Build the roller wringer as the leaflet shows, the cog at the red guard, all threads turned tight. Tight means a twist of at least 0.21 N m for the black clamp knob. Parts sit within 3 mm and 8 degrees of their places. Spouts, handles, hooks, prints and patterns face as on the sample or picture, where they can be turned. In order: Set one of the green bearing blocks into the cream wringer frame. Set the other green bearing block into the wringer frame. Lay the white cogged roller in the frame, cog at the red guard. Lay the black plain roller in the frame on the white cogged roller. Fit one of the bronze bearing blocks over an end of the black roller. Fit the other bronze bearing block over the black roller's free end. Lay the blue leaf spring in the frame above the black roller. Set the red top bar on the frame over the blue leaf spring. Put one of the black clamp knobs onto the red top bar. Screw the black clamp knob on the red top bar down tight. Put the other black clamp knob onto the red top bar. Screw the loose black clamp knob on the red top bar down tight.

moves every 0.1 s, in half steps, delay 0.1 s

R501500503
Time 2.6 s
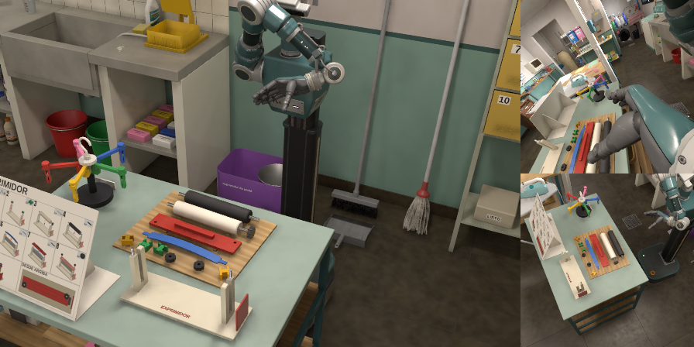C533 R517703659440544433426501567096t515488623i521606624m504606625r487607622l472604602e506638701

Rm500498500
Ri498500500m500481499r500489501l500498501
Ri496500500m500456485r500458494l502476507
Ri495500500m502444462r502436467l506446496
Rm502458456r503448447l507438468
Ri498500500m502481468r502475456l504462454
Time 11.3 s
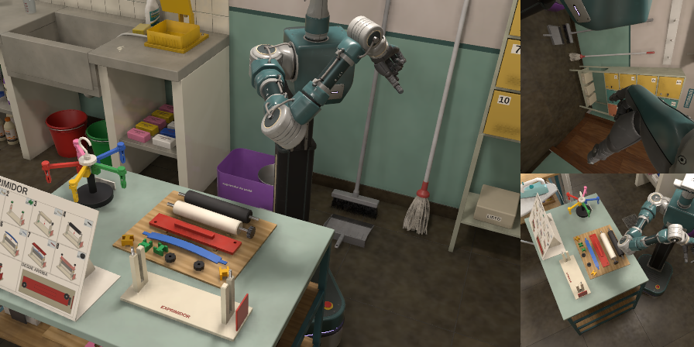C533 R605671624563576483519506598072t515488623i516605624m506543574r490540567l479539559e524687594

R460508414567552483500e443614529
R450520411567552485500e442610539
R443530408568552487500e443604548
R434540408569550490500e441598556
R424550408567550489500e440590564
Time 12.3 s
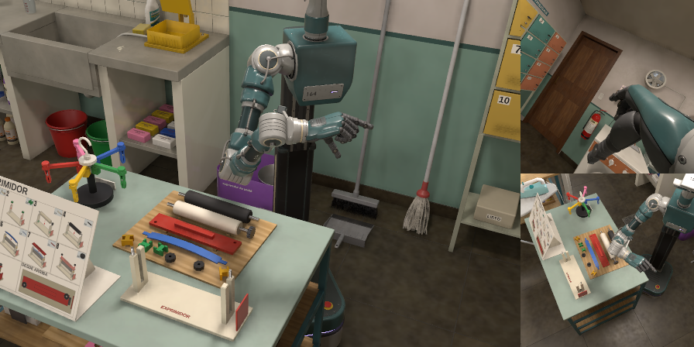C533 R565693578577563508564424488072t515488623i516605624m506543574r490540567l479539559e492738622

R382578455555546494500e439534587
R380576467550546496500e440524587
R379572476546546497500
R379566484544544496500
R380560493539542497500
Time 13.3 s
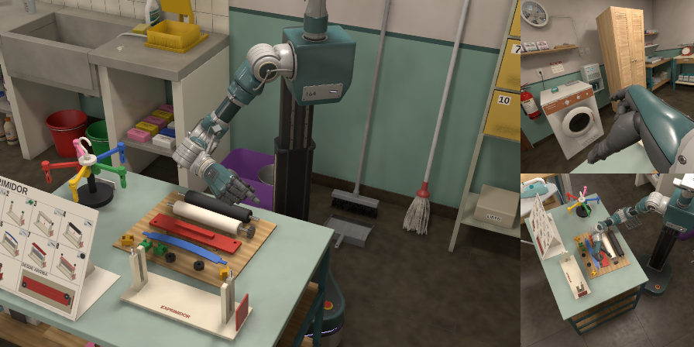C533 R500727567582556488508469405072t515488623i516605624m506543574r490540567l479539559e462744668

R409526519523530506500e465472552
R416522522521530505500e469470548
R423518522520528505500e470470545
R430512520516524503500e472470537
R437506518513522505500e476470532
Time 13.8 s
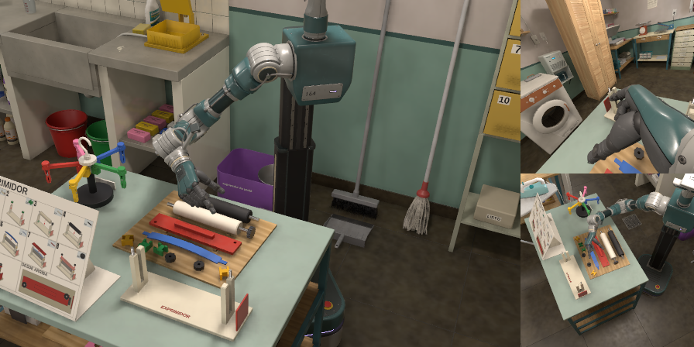C533 R476734572575562479482489402072t515488623i516605624m506543574r490540567l479539559e453737682

R444504517513520505500e478472528
R450500517511518504500e481474523
R457498515509516503500e485476520
R464498511507514504500e486478516
R471498509505512504500e487482514
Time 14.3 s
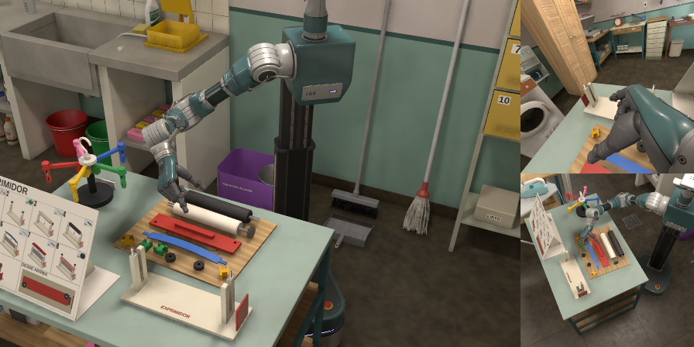C533 R461735576569567473465498406072t515488623i516605624m506543574r490540567l479539559e447730689

R476496509504508501500e490484511
R483496507504506501500e493488508
R490498505502506501500e496492505
R494498504501504503500
hold
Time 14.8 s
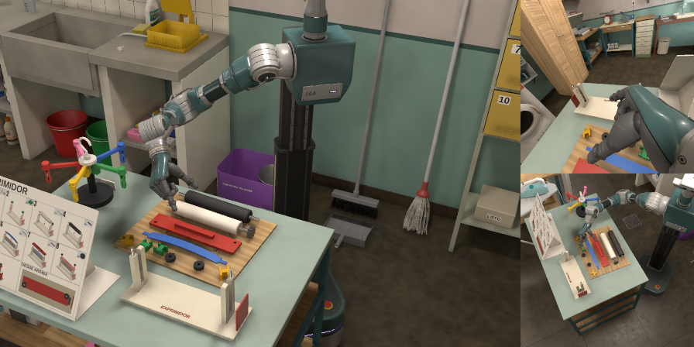C533 R455734577566569470458500409072t515488623i516605624m506543574r490540567l479539559e445726692

R502498501500500500500
hold
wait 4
R503498503
hold
hold
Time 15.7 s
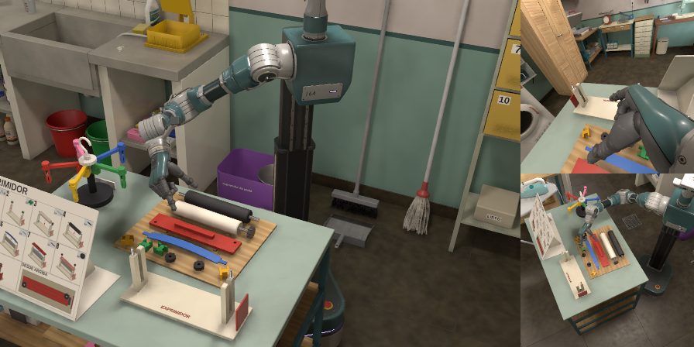C533 R455734577565569470458500409072t515488623i516605624m506543574r490540566l479539559e444725693

hold
R490508505t500504501i500497501
R476516509t500509501i500491501
R465524509t500511501i500489501
R461528510t500513500i500488500
R459528509498502499500t500512500i500488500
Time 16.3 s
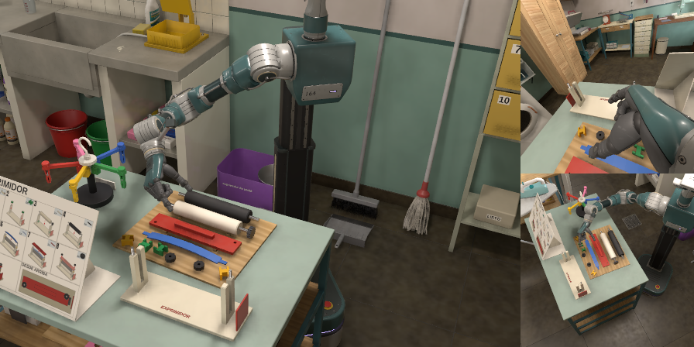C533 R450737579565569470458500409059t515496624i516597625m506543574r490540567l479539559e445726694

R457528508t500513500i500487500
R458528507t500514500i500487500
R460530505t500513500i500488500
R458530505501500503500t500504500i500496500
R460530505t501515498i501485498m500500498r500500498l500501498
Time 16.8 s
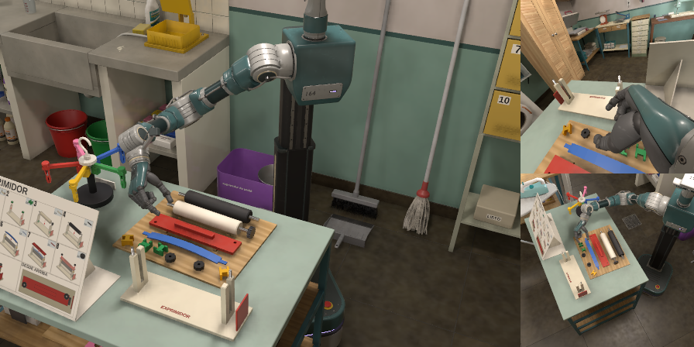C533 R438745580566569469458500409030t515516624i516577625m506543574r490540567l479539559e447729693

R465526503502498501500t500501500i500497500m500500501r500500499l500500501
R474520502t500502500i499499500m500500501l500500501
R487510500r500500501
hold
R502500501
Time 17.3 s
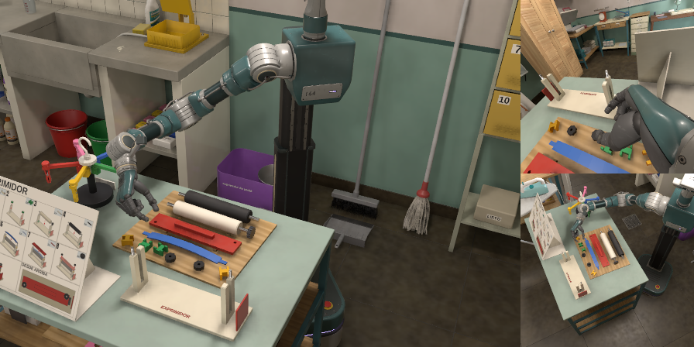C533 R429752581566569470459500409022t515521624i515572625m506543574r490540566l479539560e446729690

hold
R502500501499500502500
R506506502502500505500
R509518505503500510500
R510540508506500515500
R511562510510500520500e504500514
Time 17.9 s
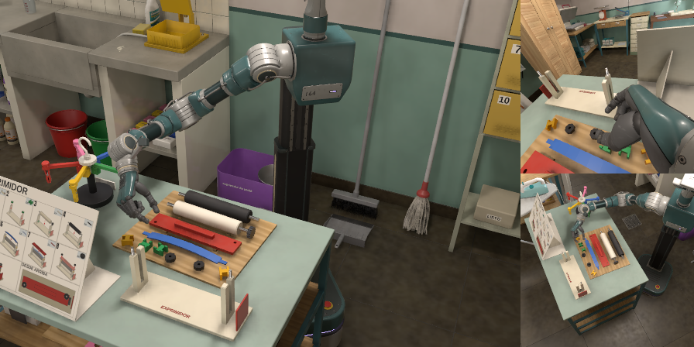C533 R430754581563572471459500409022t515521624i515572625m506543574r490540566l479539560e447729690

R511572512511500523500e502500511
R507568511510500520500e504504506
R504552506507500515500e502504501
R503534503506500513500
R504516501
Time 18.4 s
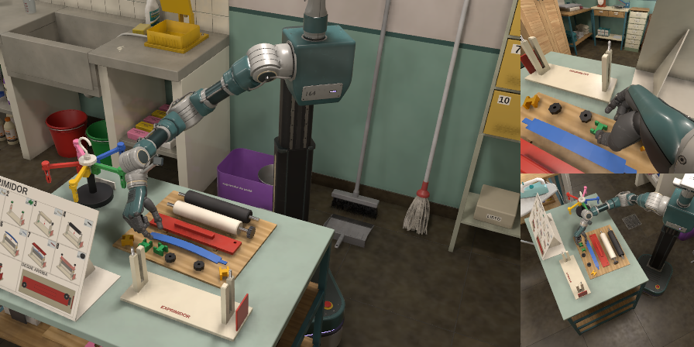C533 R431771584549584478459500409022t515521624i515572625m506543574r490540566l479539560e448730693

hold
hold
hold
R502510501500502500500
R504522499
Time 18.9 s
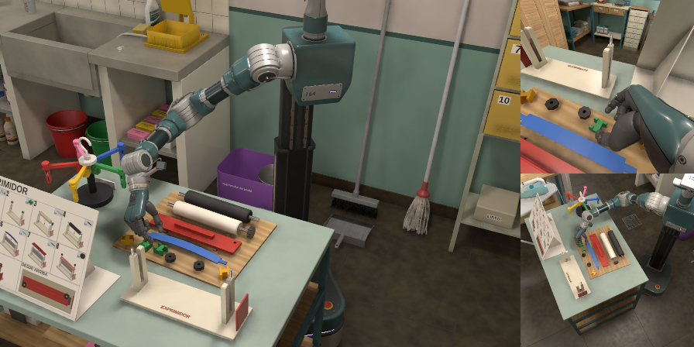C533 R431774584547586479459500409022t515521624i515572625m506543574r490540566l479539560e448730693

R504530499
R503532499
R503528499
R502524501
R504514501
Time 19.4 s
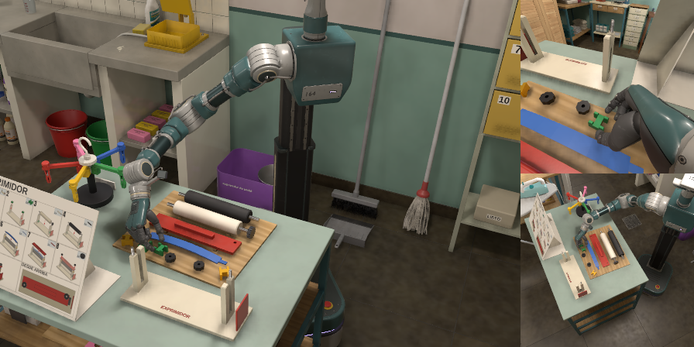C533 R431782583547586479458501409022t515521624i515572625m506543574r490540566l479539560e450733692

hold
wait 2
Rt500505500i500496500
hold
Rt500505500
Rt500504500i500496500
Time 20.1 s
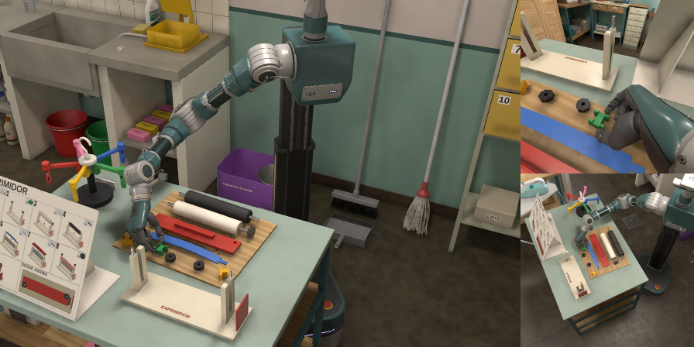C533 R431783583547586479458501409017t515525624i515570625m506543574r490540566l479539560e450733691

Rt500504500
Ri500496500
Rt500502499i500498499
Rt500506498i501494498m500500498r500501498l500500498
Rt500510497i501490497m500500497r500500497l501500497
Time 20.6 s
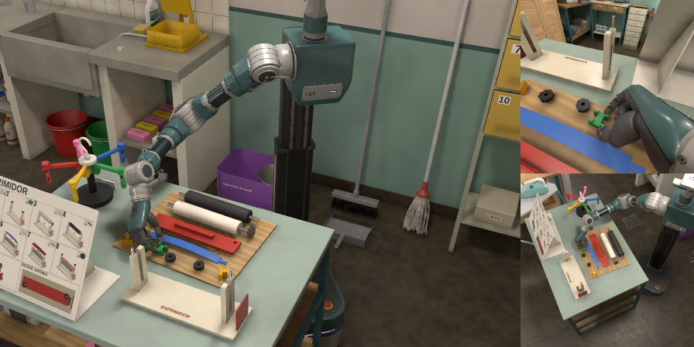C533 R431783584547586479458501409013t515527624i515568625m506543574r490540566l479539560e450733691

Rm500500497
Rm500500497r500500497l501501497
Rt501509498m500500497r500500497
Rm500500497l500500498
Rm500500497r500500497l500500498
hold
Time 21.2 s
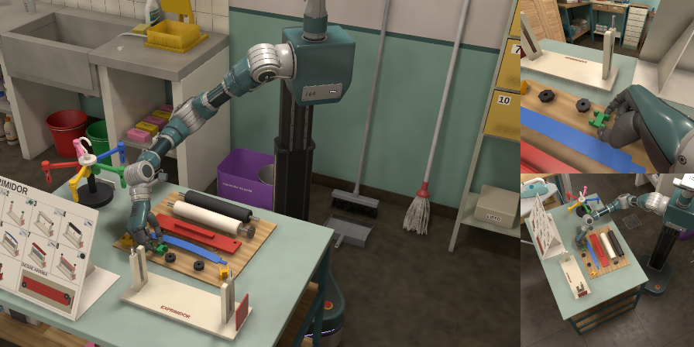C533 R431783583547586479458501409012t515529624i515567625m506543569r490540561l479540555e450733691

R502488501t501508498i501492498m500500497r500501497l500501498
R501472503i501493499m500500497l500501498
R503460497498506499500t501507499m500500497r500501498l500501498
R510460489498514499500t501506499m500501498r500501498
R519460475496524499500i501493499l500501499
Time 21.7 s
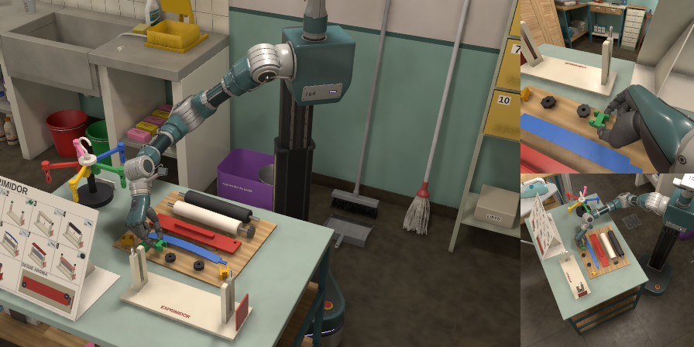C533 R431777583546586477455500411012t515529624i515567625m506543564r490541557l478541552e449732692

R531458453494530500500i501494499m500501499r499502499
R542458440492534499500
R549458432490536499500t501506499
R553458432491538501500
R556456430493538502500m500500501
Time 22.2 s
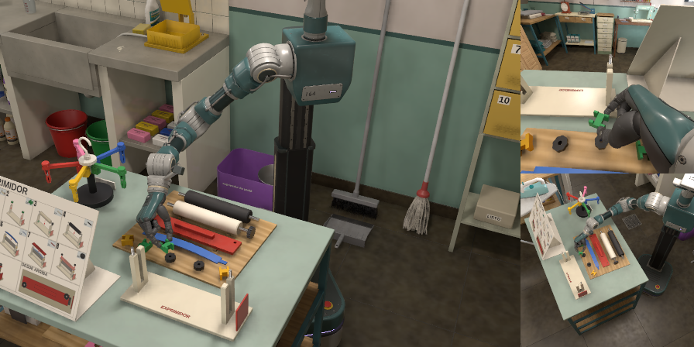C533 R441766568537583458431495428013t515528624i515567625m506545563r490543556l478542551e453737688

R558456431493538502500r500500501l501500501
R559458432495536502500
R561460434497536501500
R560460436499538502500
R561460439500538500500
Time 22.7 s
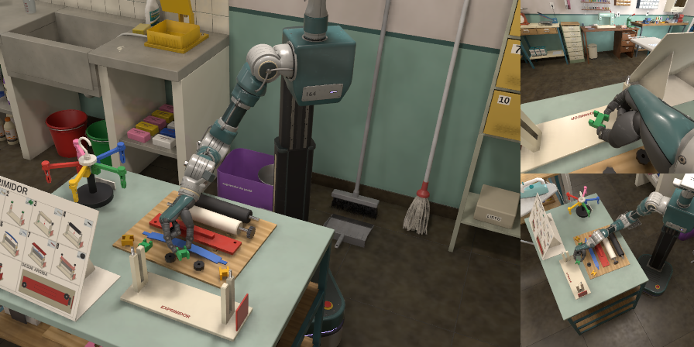C533 R456755548518581445410491457013t515528624i515567625m506545564r490543557l479542552e471750666

R562460441503538499500
R561462445503538499500
R562464447503538499500
R562466449503536497500
R560466453504536495500
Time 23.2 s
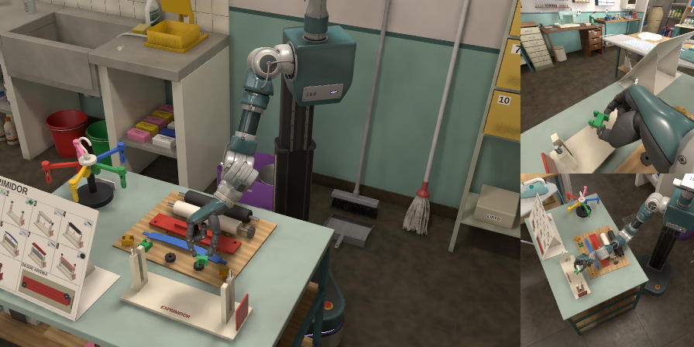C533 R471746532499582443401493492013t515528624i515567625m506545564r490543557l479542552e492749637

R557470456504536495500
R556474460504536495500
R552480465504536495500
R545486473502534494500
R531496483501528496500
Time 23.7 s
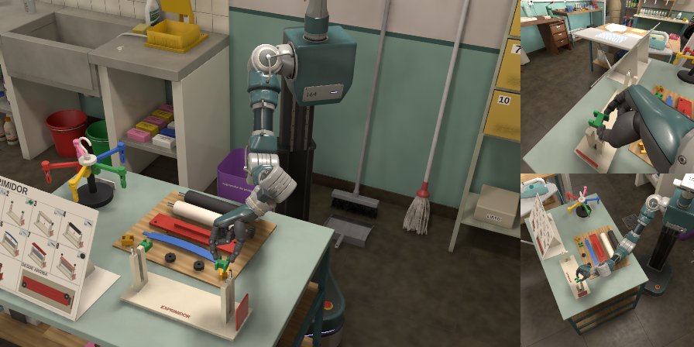C533 R486740521484585449403498526013t515528624i515567625m506545564r490543557l479542552e511736616

R516506495500518500500
R506508502500508500500
hold
hold
hold
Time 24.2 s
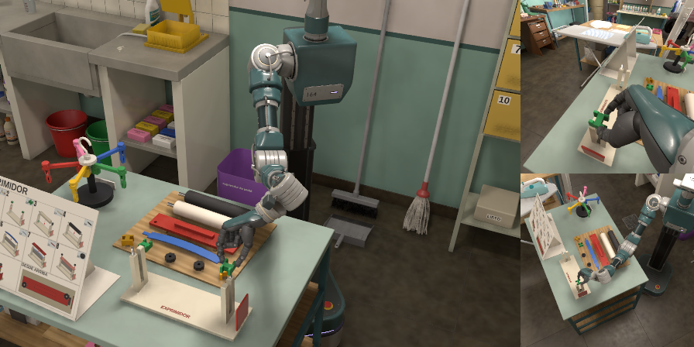C533 R488741519479585451407499537013t515528624i515567625m506545564r490543557l479542552e516730611

R501500503498500499500
R501508503495500502500
R501518504490500503500
R502524505491500501500
R501526504494500500500
R501526504
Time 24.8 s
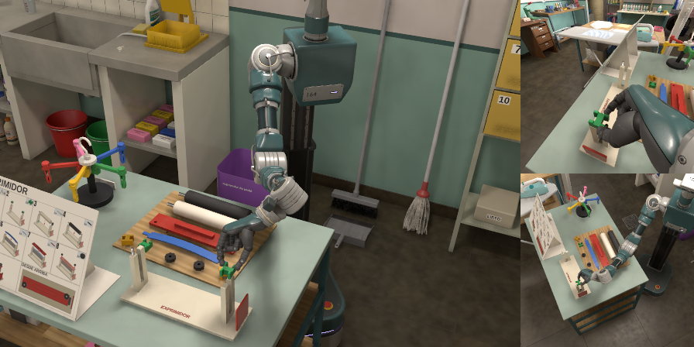C533 R488744519479582447407499537013t515528624i515567625m506545564r490543557l479542552e516733613

R501526504499500502500
R501522503
R503520503
R503522503498500499500
R501528504495498502500
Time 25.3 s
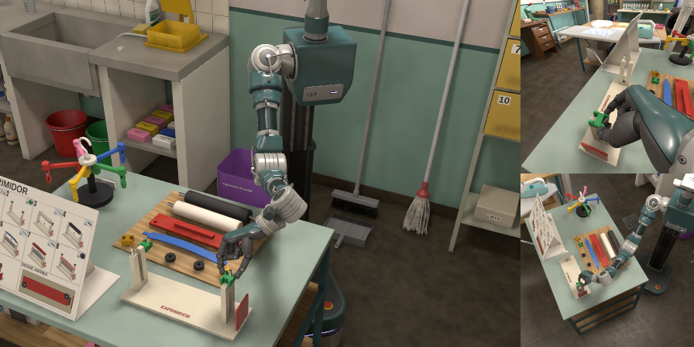C533 R488751519478581446407499537013t515528624i515567625m506545564r490543557l479542552e516736615

R502532505485498506500
R502532505476496509500
R502534507471494509500
R502536507469492510500
R502538507467490510500
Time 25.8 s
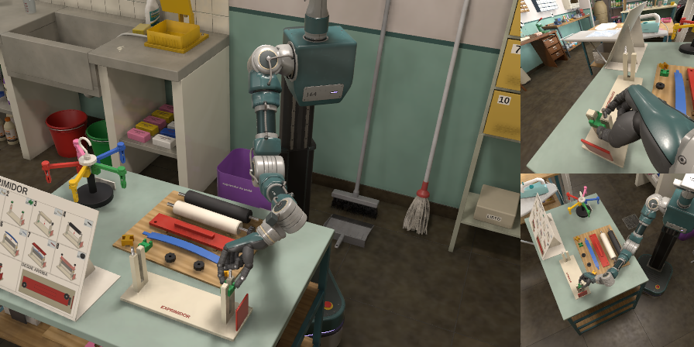C533 R488760520476571434406499534013t515529624i515568625m506545564r490543557l479542552e515743623

R502540507469490510500
R502536505471492509500
R502534505477492507500
R501534504489492502500
R501536503496494501500
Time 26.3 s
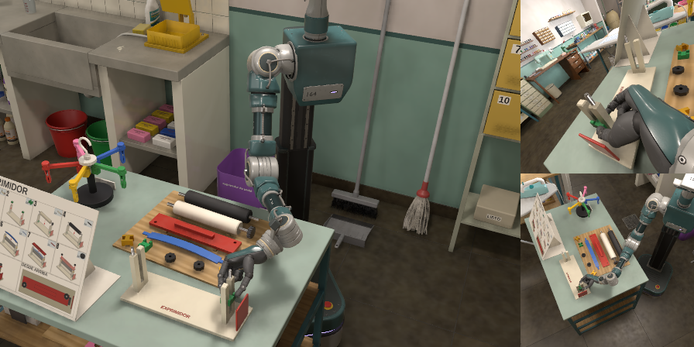C533 R488769520477548416404499526013t516528624i515568625m506545564r490543557l479542552e510751634

R501532503500496500500
R501524503
R501520503
R502516501
R502508501
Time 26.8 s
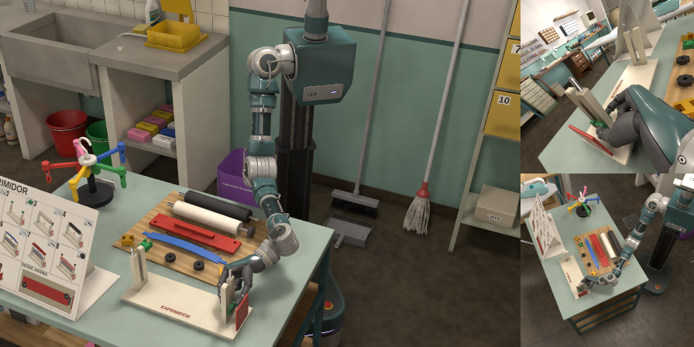C533 R488777520479547414403499523013t517528624i515568625m506545564r490543557l479542552e509751636

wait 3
Rt499503499i500497499
Rt499500500i500499500
Rt500499500i500501500
Rt500498500i500502500
Rt500497500i500502500
Rt500497500i500503500
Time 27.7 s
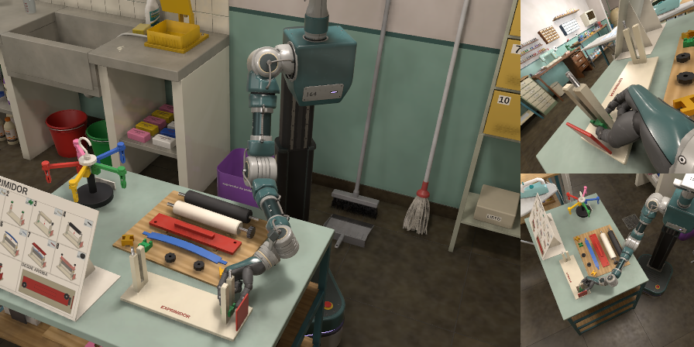C533 R488778520479547414403499523016t517527624i515570625m506545564r490543557l479542552e510751636

Rt499493500i500505500m500499504r500500502l500499502
Rt499493500i500503500m500499507l501497503
Rt498492500m500499507r500497504l501498504
Rm500500506r500499503l500499502
R506498502t499493500l500500502
